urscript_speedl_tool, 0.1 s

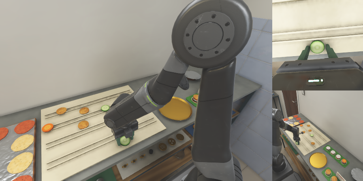R -32 579 377, 0 100 0, 87 0 49, 57. Base. Camera 601, 2 60 80, 100 -3 0

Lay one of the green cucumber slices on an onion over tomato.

speedl(in_tool([0.000, 0.000, 0.000, 0.00, 0.00, 0.00]), a=5)
rq_move(129)
set_base([0.000, 0.000, 0.00])
